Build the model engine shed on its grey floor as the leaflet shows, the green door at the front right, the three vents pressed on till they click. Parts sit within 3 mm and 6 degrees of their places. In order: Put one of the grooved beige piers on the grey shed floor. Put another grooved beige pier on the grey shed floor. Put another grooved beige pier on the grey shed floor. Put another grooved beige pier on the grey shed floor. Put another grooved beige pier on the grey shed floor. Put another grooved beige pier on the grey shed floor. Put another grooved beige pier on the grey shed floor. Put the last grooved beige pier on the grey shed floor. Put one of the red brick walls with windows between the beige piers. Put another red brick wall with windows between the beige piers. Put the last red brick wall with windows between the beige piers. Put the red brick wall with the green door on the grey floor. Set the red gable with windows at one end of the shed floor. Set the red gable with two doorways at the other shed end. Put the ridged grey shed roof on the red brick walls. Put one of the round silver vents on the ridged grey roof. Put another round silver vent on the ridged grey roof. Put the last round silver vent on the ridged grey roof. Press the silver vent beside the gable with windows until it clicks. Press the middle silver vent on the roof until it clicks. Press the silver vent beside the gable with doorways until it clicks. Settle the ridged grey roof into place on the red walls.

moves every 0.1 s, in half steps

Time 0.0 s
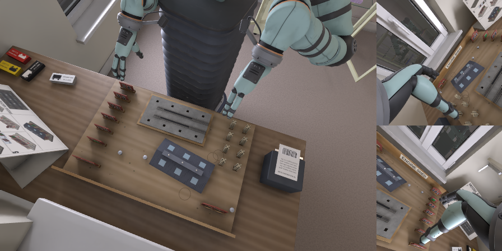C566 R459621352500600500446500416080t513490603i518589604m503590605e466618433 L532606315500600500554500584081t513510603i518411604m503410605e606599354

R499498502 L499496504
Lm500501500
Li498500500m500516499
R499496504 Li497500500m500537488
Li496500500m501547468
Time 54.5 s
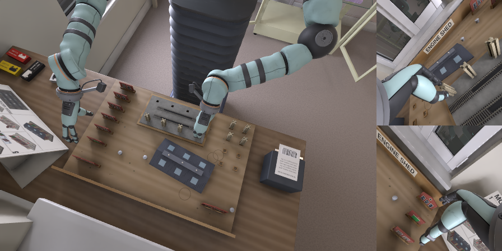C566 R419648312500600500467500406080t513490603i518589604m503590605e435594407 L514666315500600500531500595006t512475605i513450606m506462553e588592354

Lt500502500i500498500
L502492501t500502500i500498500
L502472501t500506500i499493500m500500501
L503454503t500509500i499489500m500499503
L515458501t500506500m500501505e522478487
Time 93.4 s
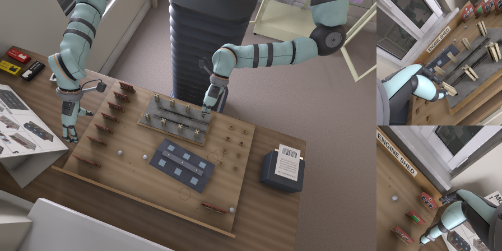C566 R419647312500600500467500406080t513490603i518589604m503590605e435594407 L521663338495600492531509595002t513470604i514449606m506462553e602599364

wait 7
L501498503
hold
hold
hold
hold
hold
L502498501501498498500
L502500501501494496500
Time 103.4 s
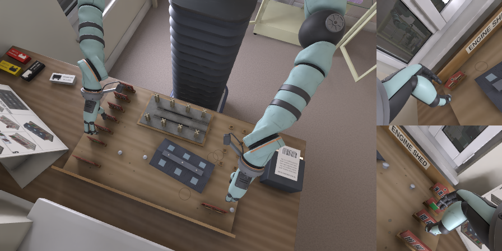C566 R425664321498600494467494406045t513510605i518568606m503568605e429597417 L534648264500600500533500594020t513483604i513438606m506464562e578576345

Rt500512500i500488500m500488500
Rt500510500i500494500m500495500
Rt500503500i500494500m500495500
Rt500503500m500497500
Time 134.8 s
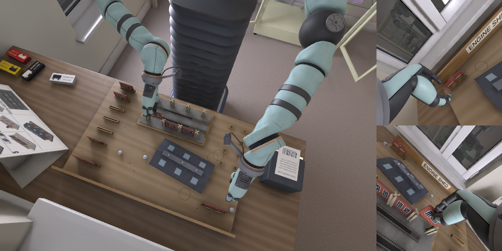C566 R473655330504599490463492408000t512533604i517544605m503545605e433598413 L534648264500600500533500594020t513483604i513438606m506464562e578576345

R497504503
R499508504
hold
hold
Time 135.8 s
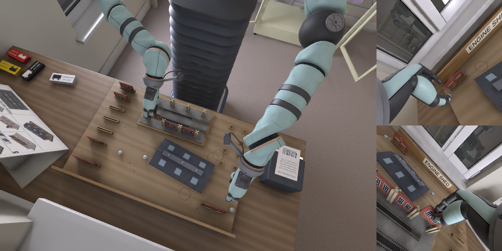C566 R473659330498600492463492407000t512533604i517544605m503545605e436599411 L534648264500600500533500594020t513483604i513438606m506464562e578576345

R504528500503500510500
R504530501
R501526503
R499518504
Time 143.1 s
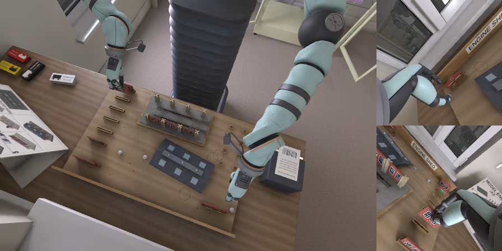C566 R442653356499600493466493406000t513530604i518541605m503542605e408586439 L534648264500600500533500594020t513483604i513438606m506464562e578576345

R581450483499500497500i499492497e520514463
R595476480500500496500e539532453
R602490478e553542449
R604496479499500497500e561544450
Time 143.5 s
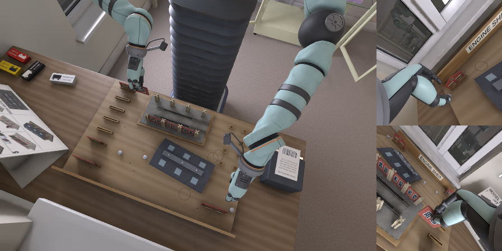C566 R463648351501600493466494406000t513531604i517541605m503542605e416592429 L534648264500600500533500594020t513483604i513438606m506464562e578576345

R602496478497500497500e565542452
R602496478497500497500e569538453
R601496480499500497500e575532453
R601496480500500496500e578526456
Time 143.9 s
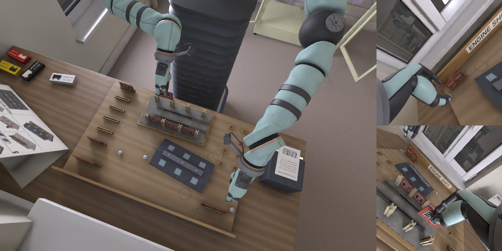C566 R486648346504600492466493406000t513531604i517541605m503542605e431601419 L534648264500600500533500594020t513483604i513438606m506464562e578576345

R602498478e582520458
R599498479497500497500e583514460
R590496482497500497500e575508466
R576498486e564504471
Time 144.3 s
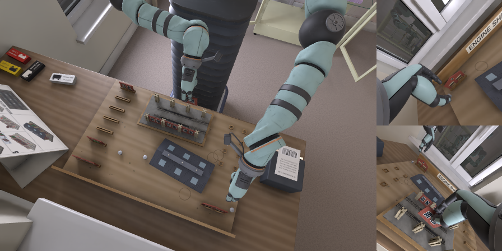C566 R507648341506599491465493406000t513531604i517541605m504542605e449604411 L535648264500600500533500594020t513483604i513438606m506464562e578576345

R548510490499500497500e543502482
R520520497t502513496e519500494
R506518502e507500498
R499510504
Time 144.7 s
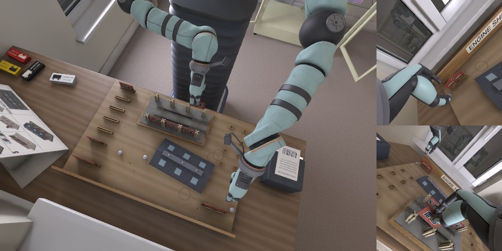C566 R512652340506599491465493407000t513531604i517541605m503542605e455605409 L534648264500600500533500594020t513483604i513438606m506464562e578576345

hold
hold
R499498502
hold
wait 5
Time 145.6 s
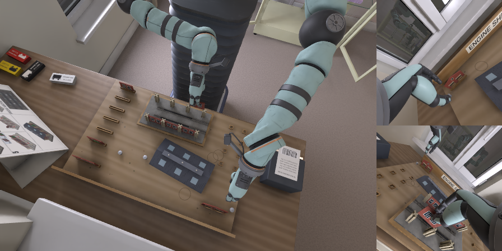C566 R512653340507599490465493407000t513531604i517541605m503542605e455605409 L535648264500600500533500594020t513483604i513438606m506464562e578576345

R499496504
R496496505
hold
R499498502
Rt502513495i500493497
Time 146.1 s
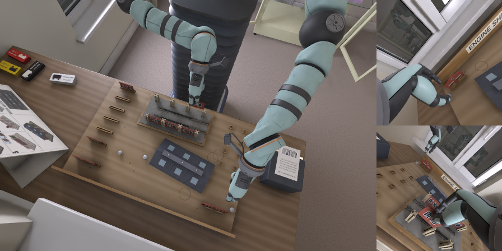C566 R511653340507599490465493407000t513531604i517541605m503542605e455605409 L534648264500600500533500594020t513483604i513438606m506464562e578576345

hold
hold
hold
Rt502514495i499495498
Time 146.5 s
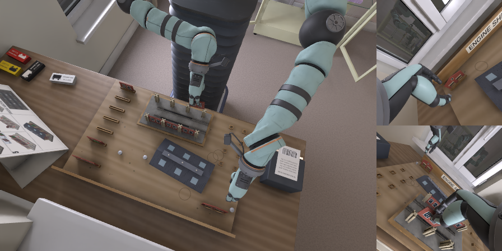C566 R511653340507599490465493407000t513530604i518540605m504542605e455605409 L535648264500600500533500594020t513483604i513438606m506464562e578576345

hold
hold
R499496502503506499500
R499496502508510496500
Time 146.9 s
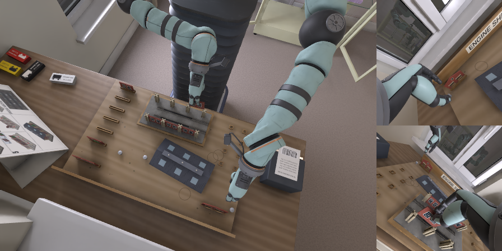C566 R511653340507599491463494407000t513530604i518541605m504542605e456605409 L534648264500600500533500594020t513483604i513438606m506464562e578576345

R497498501
R497500501
R499502502
R499504502
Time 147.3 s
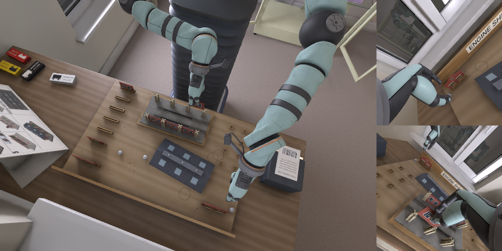C566 R511653340508599494461497408000t513530604i518541605m504542605e457606409 L535648264500600500533500594020t513483604i513438606m506464562e578576345

R497504503
R496502505
R497504503
R497508501
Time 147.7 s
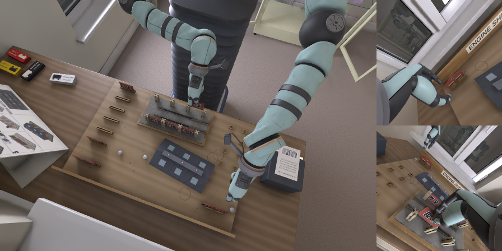C566 R511655340508599494461497408000t513530604i518541605m504542605e456606409 L535648264500600500533500594020t513483604i513438606m506464562e578576345

hold
hold
hold
hold
hold
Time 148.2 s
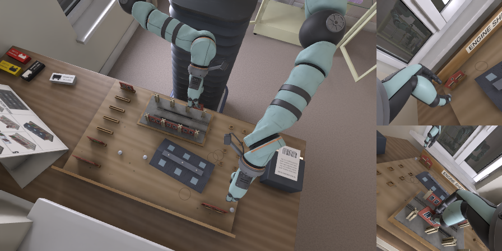C566 R511656340508599494461497408000t513530604i518541605m504542605e456606409 L535648264500600500533500594020t513483604i513438606m506464562e578576345

R504508501502498507500
R508518501504498512500
R508524501504498512500
R504528501503500510500
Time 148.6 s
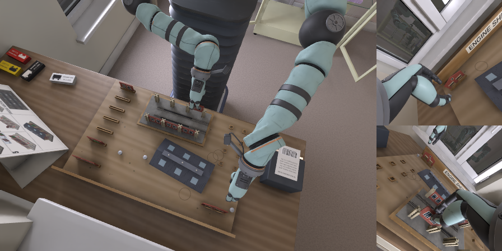C566 R512659340502600496462497408000t513530604i518541605m504542605e461606408 L534648264500600500533500594020t513483604i513438606m506464562e578576345

R501528503500500504500e514496492
R499526502e507496492
R499518502
R499508502
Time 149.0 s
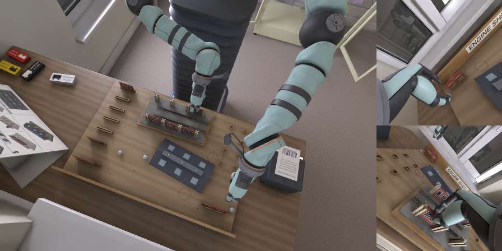C566 R512666339499600496462496407000t513530604i518541605m504542605e463605407 L534648264500600500533500594020t513483604i513438606m506464562e578576345

hold
R499498504t503515495i499495498m500495497
hold
hold
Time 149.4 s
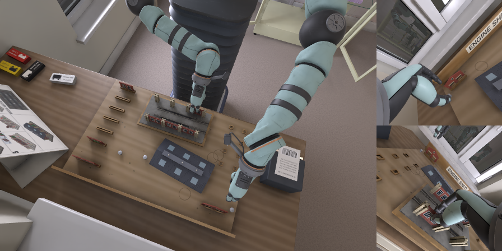C566 R512666340499600496463496407000t513531604i518541605m503542605e463606407 L535648264500600500533500594020t513483604i513438606m506464562e578576345

hold
Rt501507498i500497499m501498499
Rt500499500i500501500m501500500
R499496502m500501500
Rt500499500i500502501m499502500
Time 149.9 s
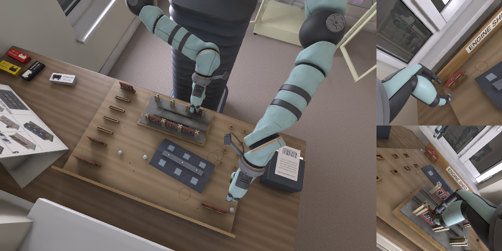C566 R512666340499600496462496407001t513528605i518541605m503543605e463605407 L535648264500600500533500594020t513483604i513438606m506464562e578576345

Rt500499500i500503501m499503500
R499492502t500498500i500505501m500503500
R499472502t500492500i500514501m500510500
R494454504t500491500i500511500m500512500
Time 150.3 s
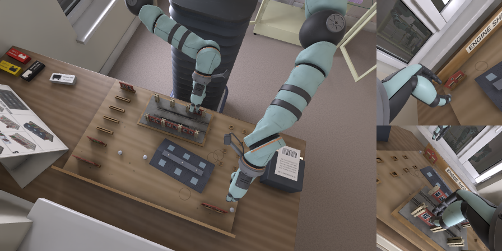C566 R512662340499600496462496407012t513524605i518548607m503549605e462605407 L535648264500600500533500594020t513483604i513438606m506464562e578576345

R476460512t500495500i500513500m500510500
R454480521t500500499i500506499e451502516
R426492532499498502500e426500526
R406496540t500501500e409498539
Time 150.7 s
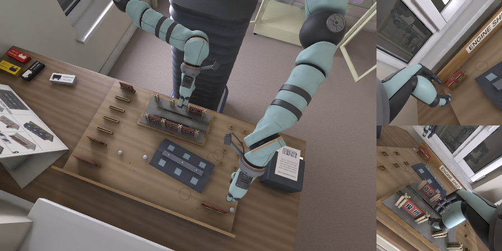C566 R500658345498600496463495407022t513522604i518557606m503557605e451606412 L535648264500600500533500594020t513483604i513438606m506464562e578576345

R396498545e405492548
R396498545497498501500e406482551
R398498545e410474552
R396498545m501500500e414468553
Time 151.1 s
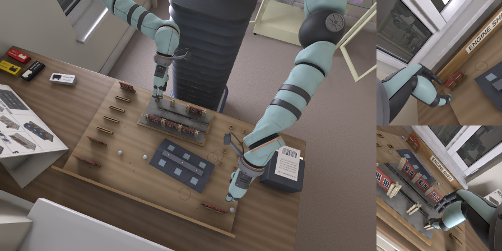C566 R476658354498600494465494407022t513522605i518557606m503557605e430603423 L534648264500600500533500594020t513483604i513438606m506464562e578576345

R397498543500498500500e420460554
R399498541e427454554
R399498543e433450554
R399500543499498502500e439448554
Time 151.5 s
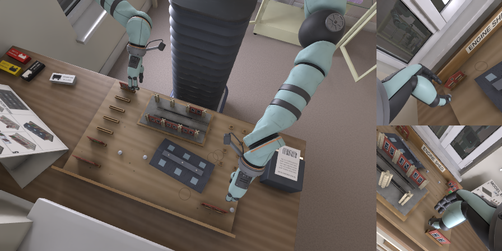C566 R454659364498600494466494406022t513522605i518557606m504557605e413593436 L534648264500600500533500594020t513483604i513438606m506464562e578576345

R411500537e453452546
R431506530
R461522518
R487532506
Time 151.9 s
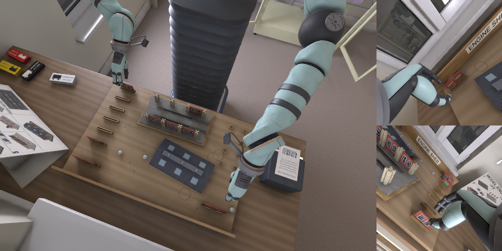C566 R441662369498600494467493406022t513522605i518557606m504557605e406586444 L534647264500600500533500594020t513483604i513438606m506464562e578576345

R499522502
hold
R504498501
hold
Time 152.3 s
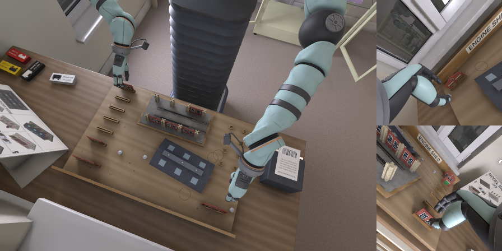C566 R441665369498600494466493406022t513522605i518557606m504557605e407587444 L534648264500600500533500594020t513483604i513438606m506464562e578576345

hold
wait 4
R503498499
hold
hold
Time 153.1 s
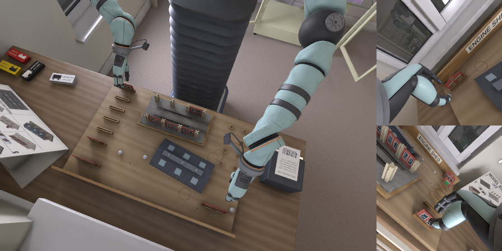C566 R441665368498600494466493406022t513522605i518557606m504557605e407588444 L534648264500600500533500594020t513483604i513438606m506464562e578576345

hold
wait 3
R503506503t500505500i500494500m500495500
R502516505498498499500
R500518504t500505500i500494500m500495500
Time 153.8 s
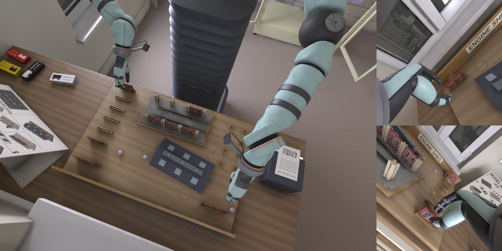C566 R441667369498600493467493406014t513526605i518552606m504553605e408589444 L534648264500600500533500594020t513483604i513438606m506464562e578576345

R501516503t500505500i500494500m500495500
Rt500505500i500494500m500495500
Rt499505500i500493500m500495500
Rt499505500i500494500m500495500
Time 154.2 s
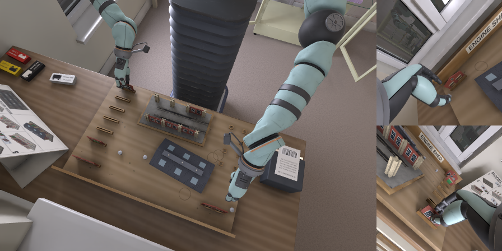C566 R441669369498600493467493406003t513531605i518546606m504547605e409590445 L534648264500600500533500594020t513483604i513438606m506464562e578576345

Rt500505500i500495499m500495500
Rt500501500
Rt501506498i499494498m500500499
R501492503t501511496i499492497m500499498
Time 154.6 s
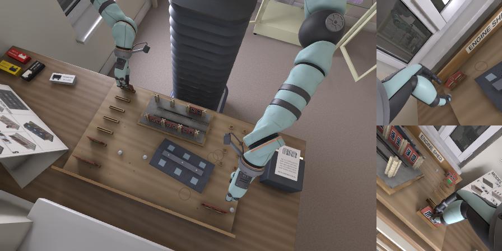C566 R441669369498600493467493406000t513531605i518544606m504544606e409590445 L534648264500600500533500594020t513483604i513438606m506464562e578576345

R502486501t501514494i499490496m500498498
R502478501t501513495
R501474503t501513495i499489496m500496499e491484495
R501482503
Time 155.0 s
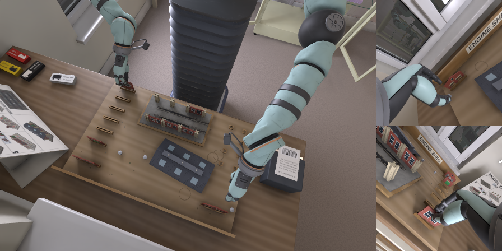C566 R441665369498600493467493406000t512533604i518543606m504545605e408588445 L534648264500600500533500594020t513483604i513438606m506464562e578576345

Rm500496498
R500496500
hold
hold
hold
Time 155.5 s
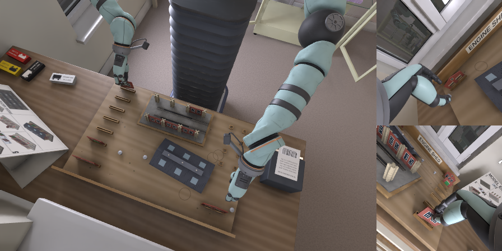C566 R441665369498600493467493406000t512532604i518542606m504545605e407587444 L534648264500600500533500594020t513483604i513438606m506464562e578576345

R504472501500502500500
R509444499498504499500
R527430491498504499500
R549430482499506497500e504498472
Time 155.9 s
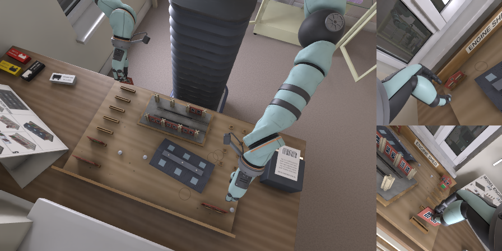C566 R444655368498600492465492407000t512532604i518542606m504545605e406585444 L534647264500600500533500594020t513483604i513438606m506464562e578576345

R570450473497506497500e522520457
R585472466497506497500e540542449
R590488463499506497500e554554446
R592494466499506497500t503513495i498491496e563554445
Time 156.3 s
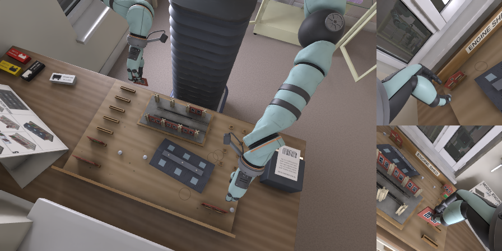C566 R461648360500600491460492409000t512532604i518542606m504545605e414593434 L534648264500600500533500594020t513483604i513438606m506464562e578576345

R592496466497506497500e568548449
R592496464497506497500e575542449
R590496465497506497500i500493497e578536450
R587498466497506497500e579530455
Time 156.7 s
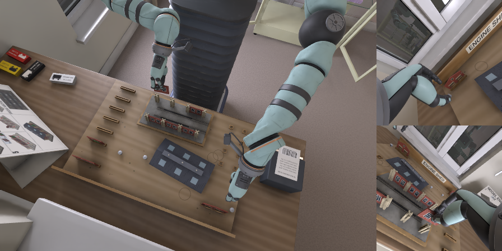C566 R482648352502599489456491411000t511531605i517541605m504545605e430602422 L534648264500600500533500594020t513483604i513438606m506464562e578576345

R580498470497504497500e572522461
R567498476497504497500e561512467
R542510486
R517520496498502499500
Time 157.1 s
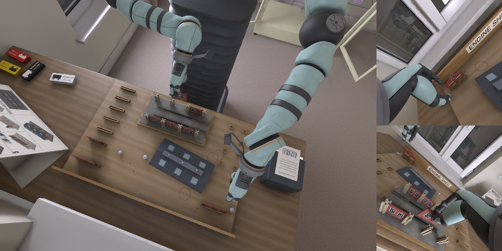C566 R496649346503599488453491412000t512531605i518540605m504545605e444606416 L535648264500600500533500594020t513483604i513438606m506464562e578576345

R504518501
R499510504t504515495i499495498
hold
hold
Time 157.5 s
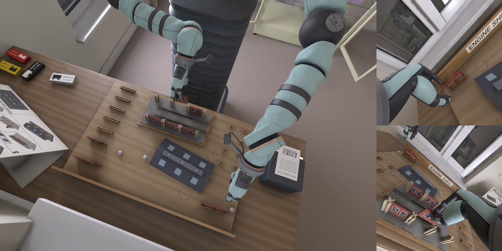C566 R496652346504599487452491413000t512531605i518541605m504545605e445607416 L534648264500600500533500594020t513483604i513438606m506464562e578576345

R499498502
hold
hold
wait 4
R499496504
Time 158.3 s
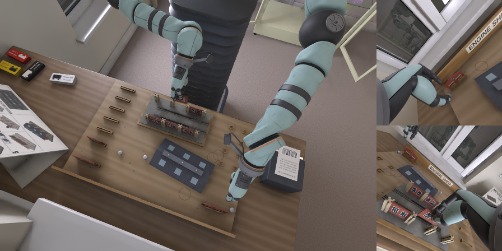C566 R496653346504599487452491413000t512531605i517541605m504545605e445606416 L534648264500600500533500594020t513483604i513438606m506464562e578576345

hold
hold
R499498502
Rt505515495
hold
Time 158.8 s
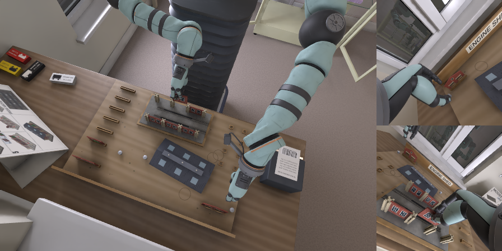C566 R496653346504599487452491413000t512532605i517541605m504545605e445607416 L534648264500600500533500594020t513483604i513438606m506464562e578576345

hold
hold
hold
R498496499505504491500
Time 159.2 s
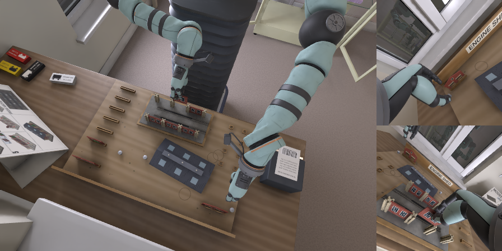C566 R496653346504599487452491413000t513532605i517542605m504545605e445607416 L534648264500600500533500594020t513483604i513438606m506464562e578576345

R497496497510506485500
R498498499508504490500
R499500502503502497500
R499504502
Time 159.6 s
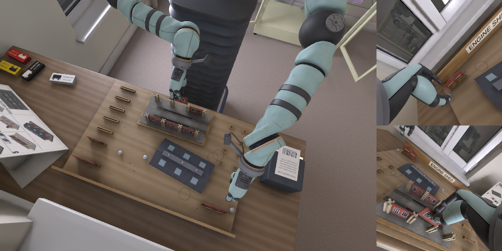C566 R496653346510599493449499414000t513532605i517542605m504545605e445606416 L534648264500600500533500594020t513483604i513438606m506464562e578576345

R499506502
R497504503
R496502505
R497504503t503515494m500497499
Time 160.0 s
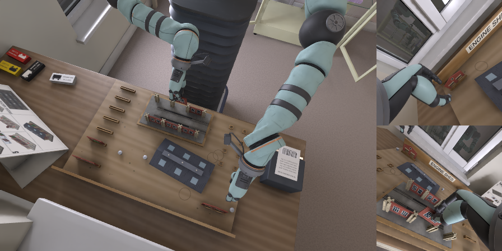C566 R496654346510599493449499414000t513532605i517542605m504545605e444607416 L534648264500600500533500594020t513483604i513438606m506464562e578576345

R499508502
hold
hold
hold
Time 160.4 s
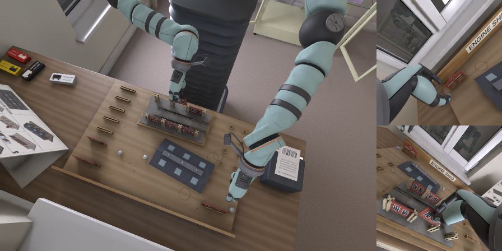C566 R496656346510599493449499414000t512532604i517542605m503545605e444607416 L534648264500600500533500594020t513483604i513438606m506464562e578576345

hold
hold
R504506501501496509500
R508516501502492518500
R506524500503494516500e519496484
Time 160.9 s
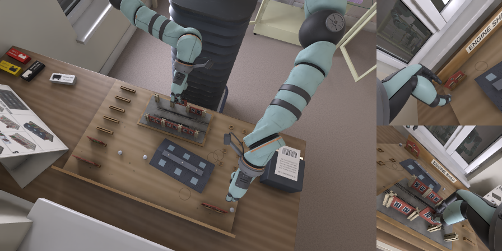C566 R496659346502600494452496412000t512532604i517542605m503545605e447607415 L534648264500600500533500594020t513483604i513438606m506464562e578576345

R506530502503498510500e518498487
R503530503e515500493
R501526503e510502495
R499518502500500500500
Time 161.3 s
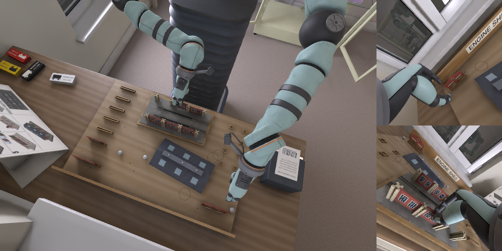C566 R497665346499600495453495412000t512532604i517542605m503545605e450607413 L534648264500600500533500594020t513483604i513438606m506464562e578576345

R497508501
R499500502
hold
hold
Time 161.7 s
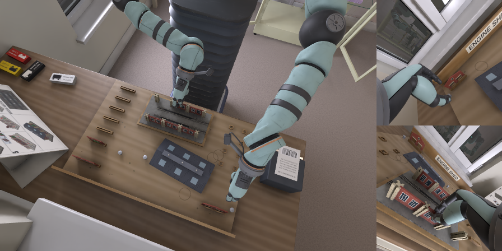C566 R497666346499600495453495412000t512532604i517542605m503545605e450607413 L535648264500600500533500594020t513483604i513438606m506464562e578576345

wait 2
Rt502508498i500496499m500498499
R499496502t499500500i500501500m500499500
Rt500499500m500501500
Rt500499500i499501501m500502500
